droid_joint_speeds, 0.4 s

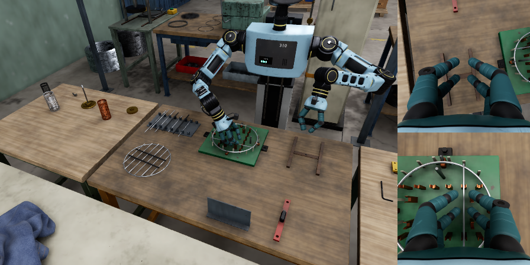R joints 44 29 -41 86 74 -84 38, 526 -85 50, 3 54 -84, 100 -5 0, 17, tips 19 -17 131, 19 16 131, -19 14 131, -19 -14 131. L joints 49 62 -44 128 -121 84 -48, 491 214 165, 51 -12 -85, -22 -98 0, 14, tips 19 15 131, 19 -15 131, -19 -15 131, -19 15 131. Torso joints 708. Base. Camera 1482 167 871, -72 -32 -61, -37 93 -6

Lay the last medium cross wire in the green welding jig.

[0.06, 0.08, 0.09, 0.19, 0.03, -0.11, 0.26, 0.85, 0.000, 0.003, 0.000, 0.000, -0.004, -0.001, 0.000, 0.000, 0.000, 0.000, 0.000, 0.000, 0.00, 0.00, 0.00, 0.00, 0.00, 0.00, 0.00, 0.87, 0.000, 0.000, 0.000, 0.000, 0.000, 0.000, 0.000, 0.000, 0.000, 0.000, 0.000, 0.000, 0.000, 0.000, 0.000, 0.000]
